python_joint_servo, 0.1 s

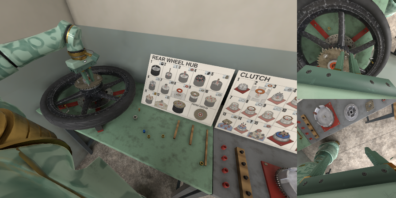R joints 30 137 -22 114 160 -93 29, 313 -477 341, 1 1 -100, 1 -100 -1, 110. L joints 107 95 -91 99 -130 119 -121, 366 562 195, -1 -1 -100, -100 -8 1, 16. Torso joints 293. Base. Head 35 45. Camera 151 47 531, 58 41 -71, 57 -82 0
right.servo_j([0.521, 2.388, -0.388, 1.986, 2.801, -1.630, 0.504])
right.gripper.move(0.110)
left.servo_j([1.867, 1.656, -1.595, 1.730, -2.266, 2.085, -2.119])
left.gripper.move(0.016)
torso.move(0.293)
base.move(0.000, 0.000, 0.000)
head.move(0.610, 0.785)

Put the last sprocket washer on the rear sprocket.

left.servo_j([1.844, 1.666, -1.602, 1.678, -2.261, 2.038, -2.166])
left.gripper.move(0.008)
head.move(0.607, 0.786)
